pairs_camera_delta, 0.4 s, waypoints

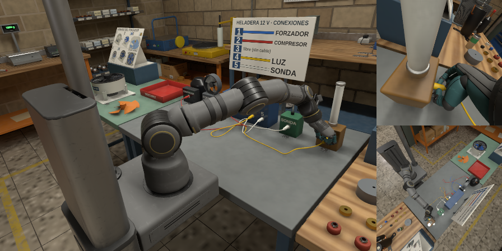R 523 64 954, 32 64 70, 44 55 -71, 1, tips 10 29 90, 16 47 91, 5 38 53. Base. Camera 573, -9 -89 -46

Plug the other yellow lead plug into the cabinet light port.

position x=-4 y=+3 z=-3 rotation rx=-0.9 ry=-12.3 rz=-6.5 grip=-1 thumb thumb_x=+8 thumb_y=+21 thumb_z=-14 index index_x=+4 index_y=-20 index_z=-15 middle middle_x=+0 middle_y=+0 middle_z=+1 | base forward=+0 left=+0 turn_left=+0.0
